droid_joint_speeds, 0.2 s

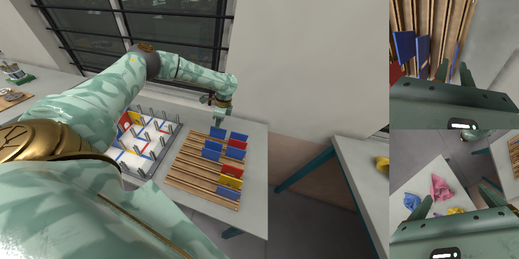R joints 115 -20 67 97 3 154 30, 404 -413 460, 0 0 -100, 0 100 0, 110. L joints 102 37 -116 79 121 -81 -7, 555 261 129, -1 1 -100, 94 34 -1, 28. Torso joints 325. Base. Head 41 48. Camera 131 51 592, 51 44 -74, 65 -76 0

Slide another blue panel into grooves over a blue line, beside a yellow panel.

[0.00, 0.00, 0.00, 0.00, 0.00, 0.00, 0.00, 0.00, -0.02, -0.06, 0.01, -0.08, 0.02, -0.01, -0.01, 0.74, 0.000, 0.000, 0.000, 0.00, 0.00, 0.00]
